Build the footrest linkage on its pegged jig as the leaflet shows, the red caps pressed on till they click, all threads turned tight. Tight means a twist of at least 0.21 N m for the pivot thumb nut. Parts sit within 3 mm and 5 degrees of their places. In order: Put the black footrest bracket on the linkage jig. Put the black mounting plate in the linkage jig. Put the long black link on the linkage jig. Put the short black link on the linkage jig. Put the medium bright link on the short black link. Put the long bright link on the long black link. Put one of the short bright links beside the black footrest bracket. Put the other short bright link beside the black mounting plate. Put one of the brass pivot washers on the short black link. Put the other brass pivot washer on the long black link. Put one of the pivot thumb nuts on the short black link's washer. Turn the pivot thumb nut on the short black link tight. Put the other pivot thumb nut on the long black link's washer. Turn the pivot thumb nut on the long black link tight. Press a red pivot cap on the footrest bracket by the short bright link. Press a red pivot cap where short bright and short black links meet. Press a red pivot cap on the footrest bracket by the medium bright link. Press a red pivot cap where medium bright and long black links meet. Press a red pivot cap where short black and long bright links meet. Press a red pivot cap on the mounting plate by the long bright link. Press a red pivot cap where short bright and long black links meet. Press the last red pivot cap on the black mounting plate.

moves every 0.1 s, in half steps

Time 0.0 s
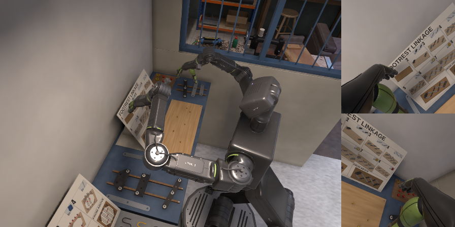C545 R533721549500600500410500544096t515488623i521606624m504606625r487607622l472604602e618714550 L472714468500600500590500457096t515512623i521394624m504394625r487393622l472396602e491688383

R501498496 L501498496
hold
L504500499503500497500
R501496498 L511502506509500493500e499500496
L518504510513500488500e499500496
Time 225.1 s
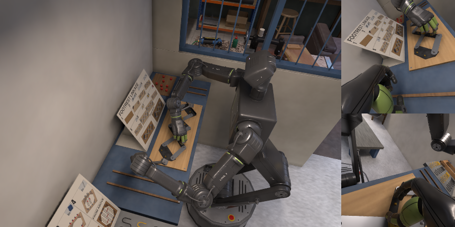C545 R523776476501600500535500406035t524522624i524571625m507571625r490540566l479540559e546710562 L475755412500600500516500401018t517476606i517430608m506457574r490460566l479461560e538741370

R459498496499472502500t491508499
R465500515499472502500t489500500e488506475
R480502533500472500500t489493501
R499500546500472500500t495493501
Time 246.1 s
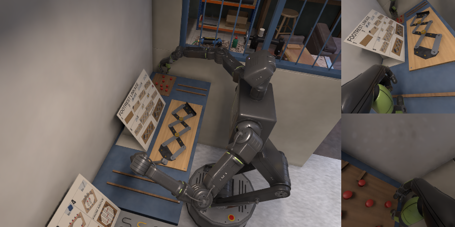C545 R500771635501600500410500543024t515527624i524566626m506566625r490540566l478539560e592711599 L475755412500600500516500401018t517476606i517430608m506457574r490460566l479461560e538741370

hold
hold
hold
R497510497
R491524495499500502500
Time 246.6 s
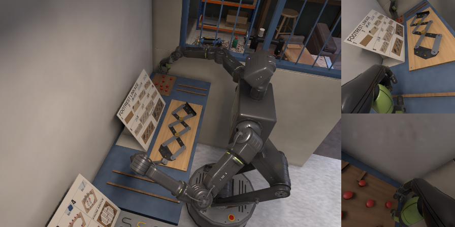C545 R500772635501600500410500543024t515527624i524566626m506566625r490540566l478539560e591711599 L475755412500600500516500401018t517476606i517430608m506457574r490460566l479461560e538741370

R491530495
R497526497
R501520498
R501514498
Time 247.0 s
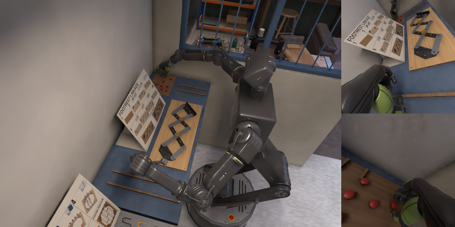C545 R498778634500600500410500543024t515527624i524566626m506566625r490540566l478539560e589714598 L474755412500600500516500401018t517476606i517430608m506457574r490460566l479461560e538741370

hold
R501500498
hold
hold
Rt500505500i500494500m500495500
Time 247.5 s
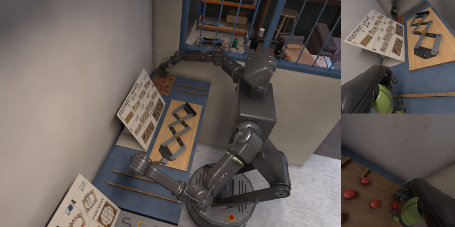C545 R498779634500600500410500543024t515527624i524566626m506566625r490540566l478539560e589714598 L474755412500600500516500401018t517476606i517430608m506457574r490460566l479461560e538741370

hold
Ri500494500m500495500
Rt500504500i500494500m500495500
Rt500504500i500493500m500495500
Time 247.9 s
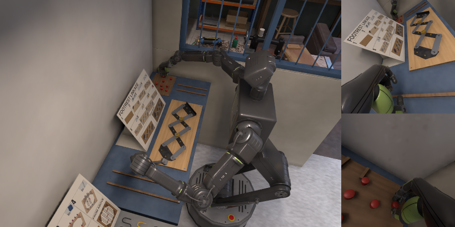C545 R498779634500600500410500543013t515532625i524559626m506560626r490540566l478539560e589714598 L475755412500600500516500401018t517476606i517430608m506457574r490460566l479461560e538741370

Rt500499500i500498499m500497500
Rt501505498i499497498m500498498l500500499
R503498499t501511497i499496498m500497498r500500497l500500497
R503496499t502516495i499494498m500495497l501500497
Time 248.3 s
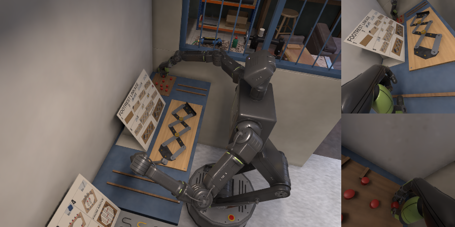C545 R498779634500600500410500543011t515532624i524558626m506559625r490540564l478539558e589714598 L474755412500600500516500401018t517476606i517430608m506457574r490460566l479461560e538741370

R503486499t501514496r500500497
R503472497i498492497m500494497r500500497l501501498
R503450491500506500500l501501498
R506434477500514500500r500500497l500500498
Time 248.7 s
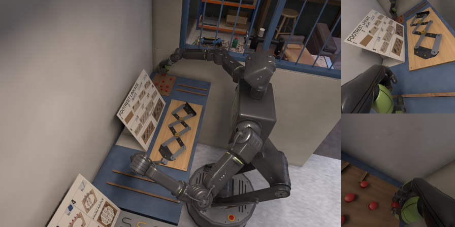C545 R498772633500600500411500546010t515533624i524557625m507559625r490540561l479540555e591712599 L474755412500600500516500401018t517476606i517430608m506457574r490460566l479461560e538741370

R515436450500522500500i499493498r500500497l500500498
R523450421500526500500
R529470404500528500500r500501497l500501498e533478509
R529488398500530500500
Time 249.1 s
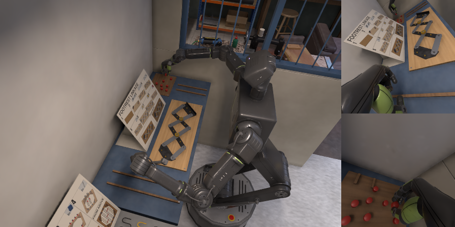C545 R503763617499600500422499563010t515533624i524557626m507559625r490541558l479541553e598707601 L475755412500600500516500401018t517476606i517430608m506457574r490460566l479461560e538741370

R533498395500530500500
R538500397499528497500r499501499l500501498
R545500401499528497500
R549500403499528497500
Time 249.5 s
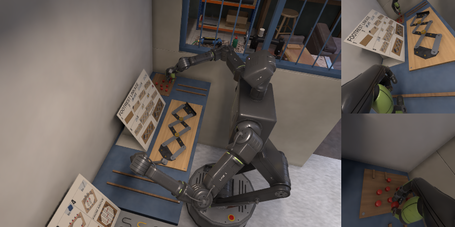C545 R511763595499600501437499578010t515533624i525557626m507559625r490542556l478542551e600706601 L474755412500600500516500401018t517476606i517430608m506457574r490460566l479461560e538741370

R551502403499520497500t502513496r500501499
R553502404499512497500
R553502404e480500495
R551500403e471496492
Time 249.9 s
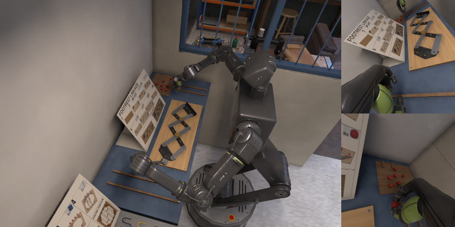C545 R522763575499600501444499583010t515533624i525557626m507559625r490543556l478542551e597707601 L475755412500600500516500401018t517476606i517430608m506457574r490460566l479461560e538741370

R547500402
R546504404
R540518417
R531530435
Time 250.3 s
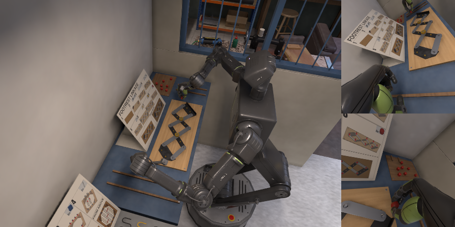C545 R530765556499600501444499583010t515533624i525557626m507559625r490543556l478542551e588709598 L474755412500600500516500401018t517476606i517430608m506457574r490460566l479461560e538741370

R520538460
R510538482
R504524495
hold
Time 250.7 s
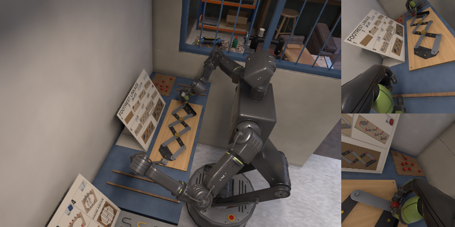C545 R532772552500600500444500583010t515533624i525557626m507559625r490543556l478542551e584713596 L474755412500600500516500401018t517476606i517430608m506457574r490460566l479461560e538741370

hold
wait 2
R501498503
hold
R501498503
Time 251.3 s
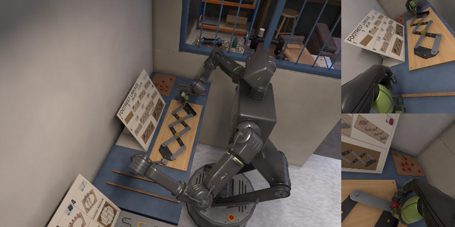C545 R532772553500600500444500583010t515533624i525557626m507559625r490543556l478542551e584713596 L474755412500600500516500401018t517476606i517430608m506457574r490460566l479461560e538741370

hold
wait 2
R504502501
R504504499
R504506499
